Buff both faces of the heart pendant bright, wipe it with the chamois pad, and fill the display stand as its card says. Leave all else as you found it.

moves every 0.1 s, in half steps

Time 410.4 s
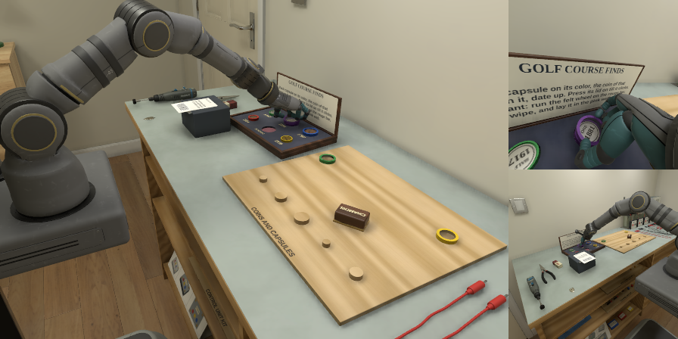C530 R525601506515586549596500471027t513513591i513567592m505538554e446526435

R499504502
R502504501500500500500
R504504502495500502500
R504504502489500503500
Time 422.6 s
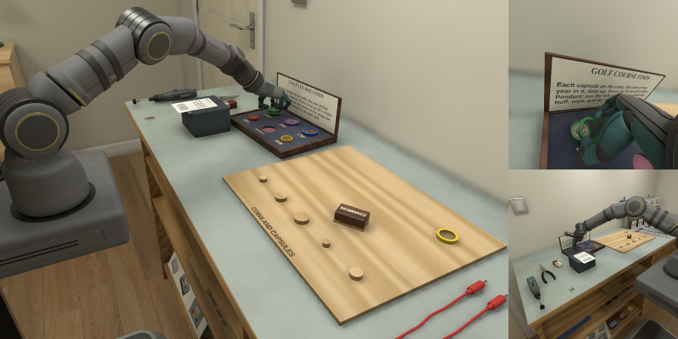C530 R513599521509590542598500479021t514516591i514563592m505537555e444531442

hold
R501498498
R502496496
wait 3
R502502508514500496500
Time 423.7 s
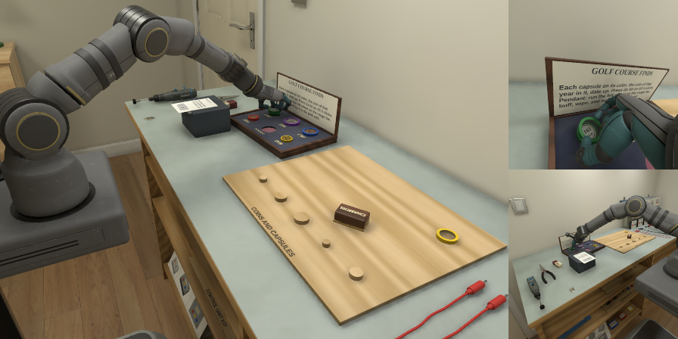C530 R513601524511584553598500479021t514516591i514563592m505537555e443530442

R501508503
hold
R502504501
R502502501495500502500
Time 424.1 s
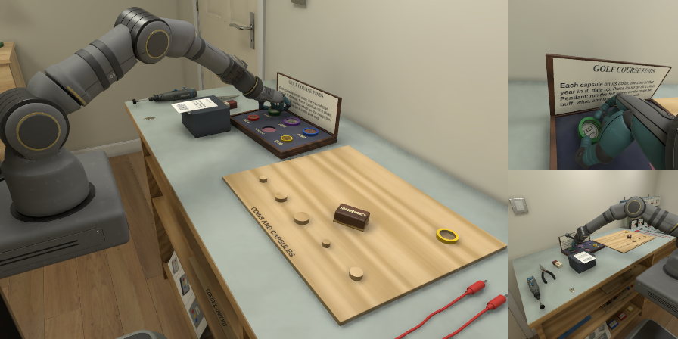C530 R513602524511584553598500479021t514516591i514563592m505537555e443531442

R501502503489500503500
R501502503482500504500
R502504501477500505500t499503499i500496499
Rt500501500i500499500
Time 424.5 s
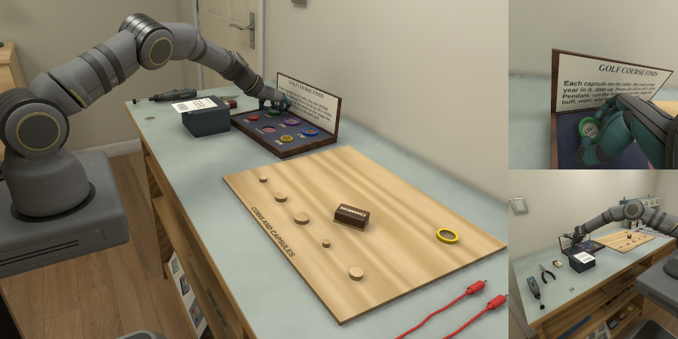C530 R513602525510588546598500479021t514516591i513563592m505537555e444534443

Rt500499500i500501500
Rt500498500
Rt500497500i500503500
Rm500500503
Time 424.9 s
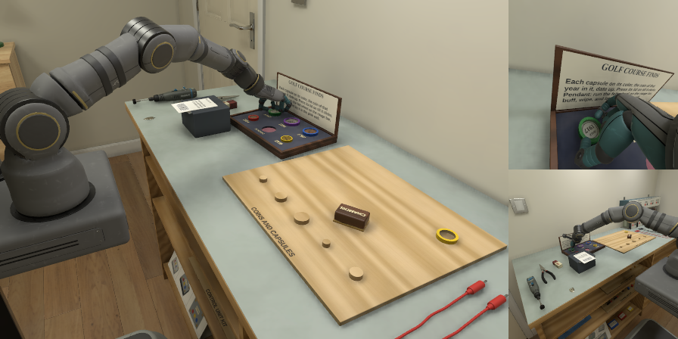C530 R513603525509590542598500479024t513514591i513564592m505537555e445536444

Rm500500505
Rm500500505
Rm500500505
hold
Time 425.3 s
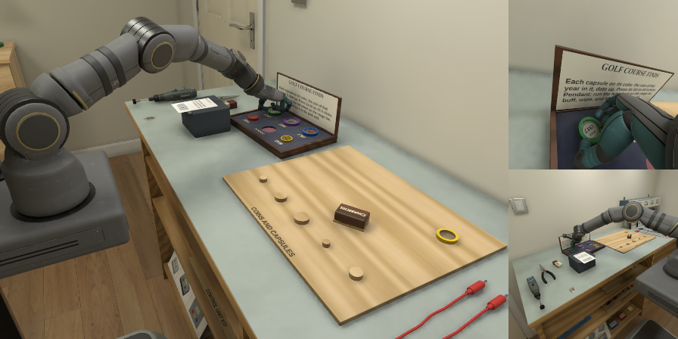C530 R513603525509590542598500479026t514513591i513566592m505537561e445536444

hold
R500490500
R500484500
hold
R501494498
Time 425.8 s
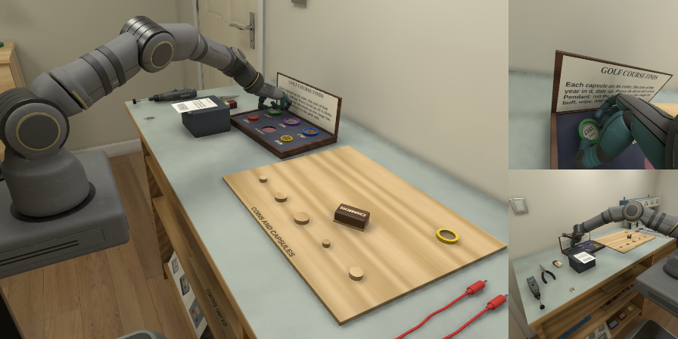C530 R513601525509590542598500479026t514513591i513566592m505537562e445535444

hold
hold
Rt500506500i500494500
Rt501511500i501489500
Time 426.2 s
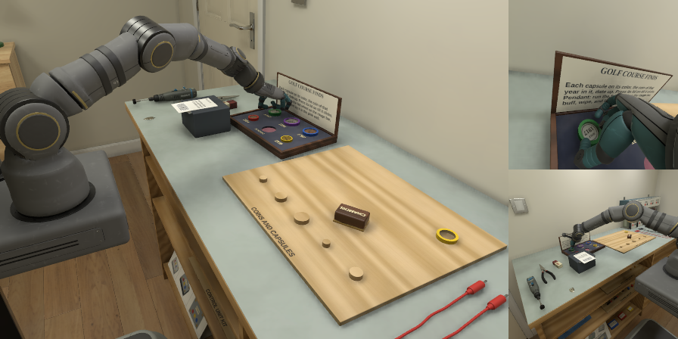C530 R513601525509590542598500479024t514513591i513565592m505537562e445535444

Rt500504499i501496498
Rt499498500i500499500
Rt500501500i500497500
Rt501504500i500498500
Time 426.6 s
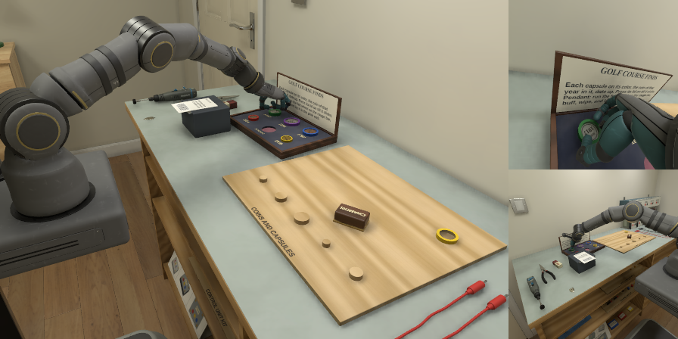C530 R513601525509590542598500479017t513518591i514559591m505537562e445535444

Rt501508498i502490497m500500499
Rt500501500i500498500m500500501
Rt500501500
Rt501506498i501495498m500500499
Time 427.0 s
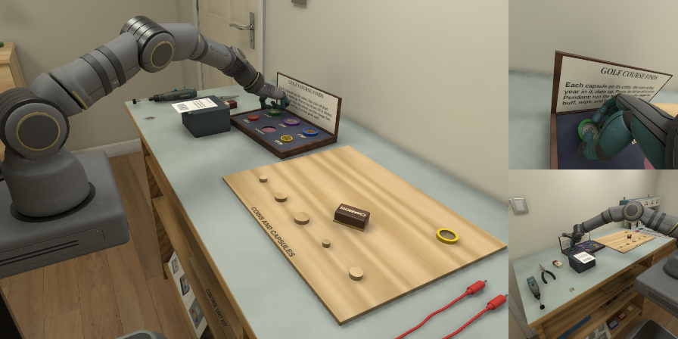C530 R513601525509590542598500479009t514523590i515553590m505537562e445535444

R501502498t500500501i500501500m499500500
R501506498t500500501i500502501m499500500
R501514498t500498501i499504502m500500501
R501522498
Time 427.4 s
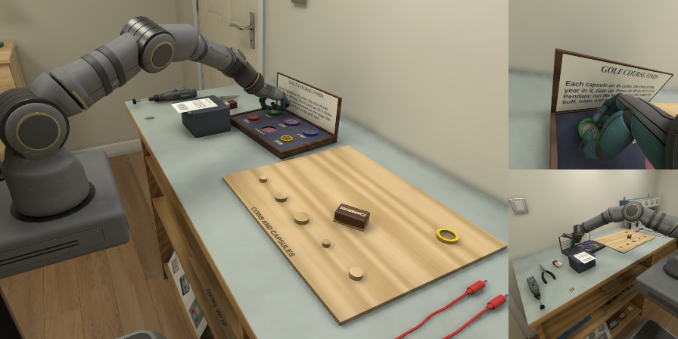C530 R513602525509590542598500479009t514524591i515554591m505537562e445536444

R501528498
R499534497
R501538498497500501500
Rt499500501
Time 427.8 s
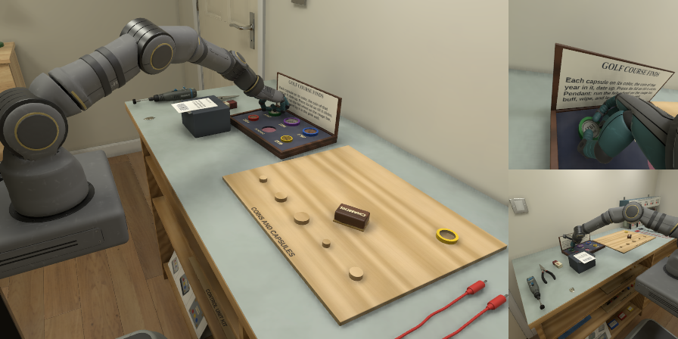C530 R513603525509590543598500479009t516524589i515555590m505537562e445536444

R501522498i499501501
R500498500t498503500i500498500m500500499
R500478488t498501501i500499501
R495460468t497497502i499503502
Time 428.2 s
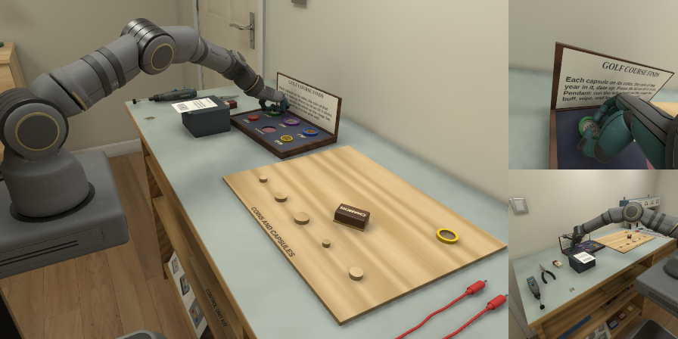C530 R513603524509591542598500479007t516525589i515554590m505537562e445536444

R492454457t497492501i498508501m500500501
R493466462t498491500i498509500m500500501
R495484479t499493500i499506500
hold
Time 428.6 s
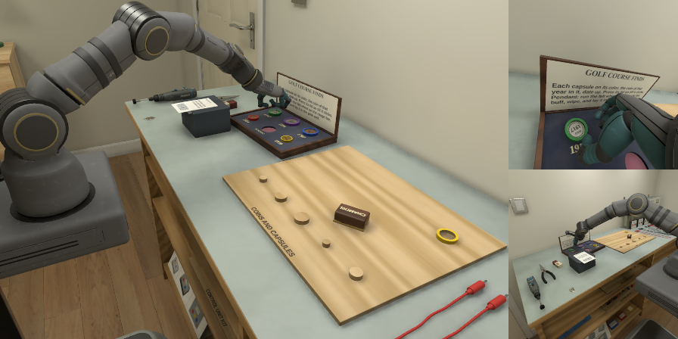C530 R512598519509590542598500479020t513517590i514563591m505537563e444528440

hold
hold
R520494459500504500500t500497500i500503500e500480484
R540488419500508500500t499496500i499504500e501464464
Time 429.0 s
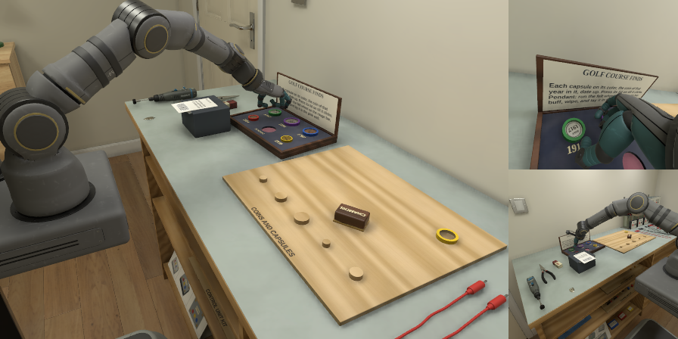C530 R512597518509591542598500479023t513515591i513564591m505537563e444527439

R558488381500512500500
R563490368500512500500t500498500
R564496366500512500500
R564498366500512500500
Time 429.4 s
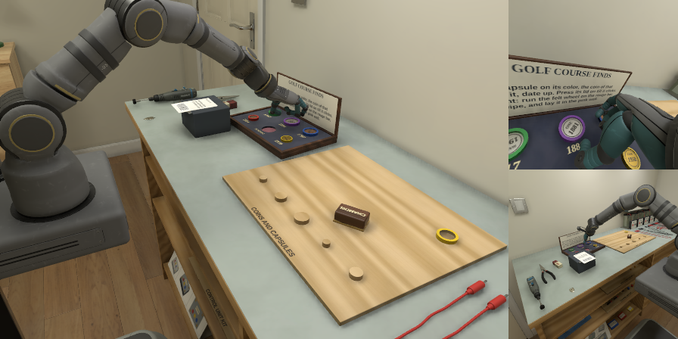C530 R523596497512590541596500472028t513512591i513567591m505537563e445520430

R564500366500510500500
R565500364499510502500
R565502364499508502500
R564502366500510500500
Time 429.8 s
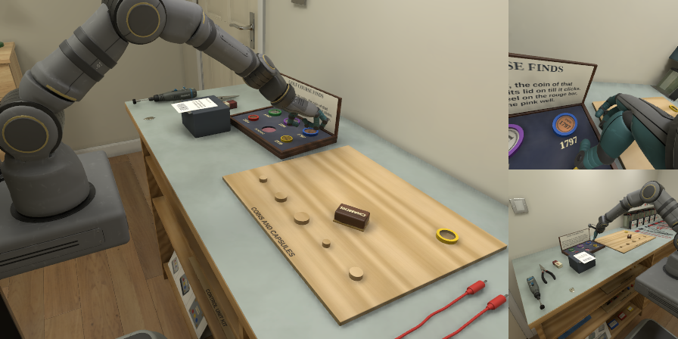C530 R533596475514591540594500467028t513511591i513567591m505537563e447517421

R564502366500510500500
R562504365500510500500
R562504365500508500500
R564504366500508500500e521512441
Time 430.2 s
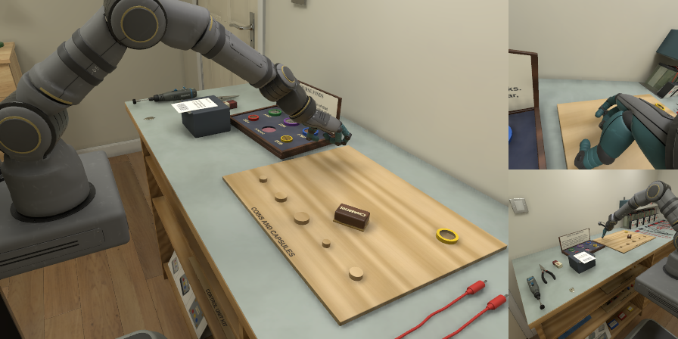C530 R542597457516591540593500463028t513511591i513567591m505537563e450517412

R564504366500508500500e522518439
R566504367500508500500
R564506366500510500500
R564506366500510500500
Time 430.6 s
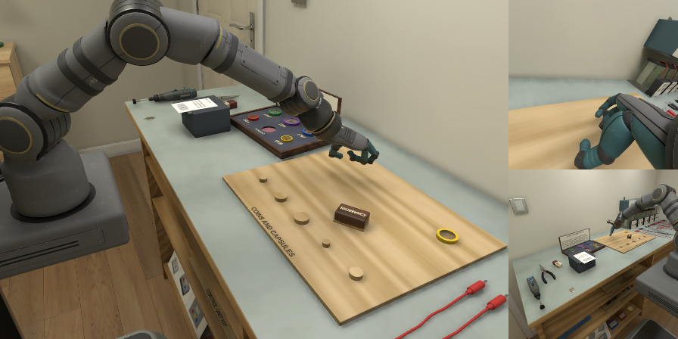C530 R554597433517591539591500458028t513511591i513567591m505537563e454520401

R564508366500512500500
R564510366500512500500
R563514368500516500500
R558516377499518497500
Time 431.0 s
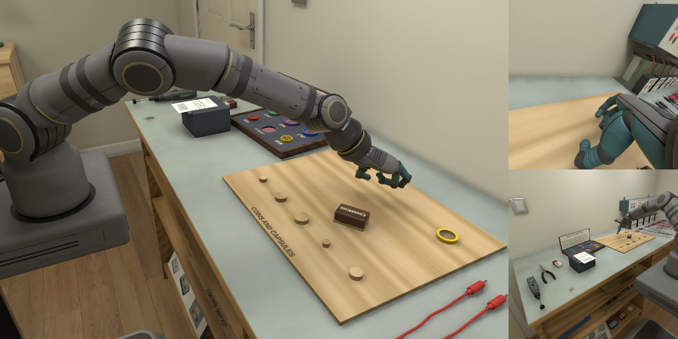C530 R563599415519591538588501453028t513511591i513567591m505537563e458529390

R541514413499516497500
R522508451
R507504483500504500500
hold
